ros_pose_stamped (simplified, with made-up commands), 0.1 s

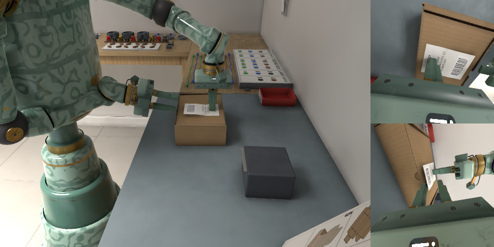R 378 37 106, 95 17 -25, 25 5 97, 28. L 503 55 87, 0 1 -100, -100 -5 0, 0. Base. Camera 506 -801 518, -9 86 -50, 100 10 -2
right_pose: {position: {x: 0.3780, y: 0.0372, z: 0.1059}, orientation: {x: 0.506, y: 0.608, z: 0.470, w: 0.392}}
right_gripper: {position: 0.0283}
left_pose: {position: {x: 0.5029, y: 0.0549, z: 0.0873}, orientation: {x: -0.724, y: 0.689, z: 0.002, w: 0.002}}
left_gripper: {position: 0.0000}
base: {forward: 0.0000, left: 0.0000, turn_left: 0.000}

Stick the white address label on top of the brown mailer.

right_pose: {position: {x: 0.3589, y: -0.0024, z: 0.1130}, orientation: {x: 0.506, y: 0.607, z: 0.470, w: 0.394}}
right_gripper: {position: 0.0443}
left_pose: {position: {x: 0.5021, y: 0.0550, z: 0.0859}, orientation: {x: -0.725, y: 0.689, z: 0.004, w: 0.001}}
left_gripper: {position: 0.0002}
base: {forward: 0.0000, left: 0.0001, turn_left: 0.000}
